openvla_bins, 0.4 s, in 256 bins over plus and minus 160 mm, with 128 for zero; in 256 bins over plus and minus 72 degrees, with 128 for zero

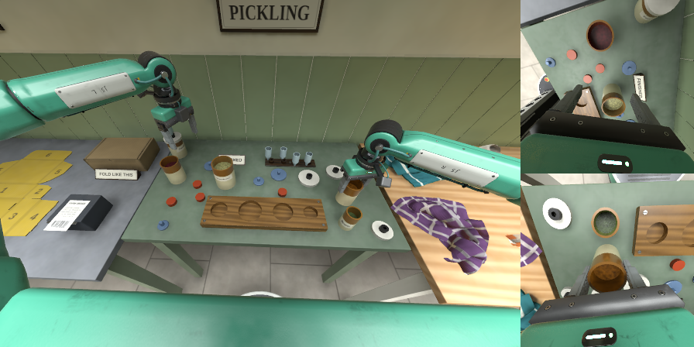R 309 49 590, 1 66 75, -99 9 -7, 59. L -261 -124 595, 0 67 74, 45 -66 60, 92. Base. Camera 592, 0 -67 -74

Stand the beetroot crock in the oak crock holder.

67 129 124 128 83 77 113 104 141 147 128 81 75 213 128 128 128
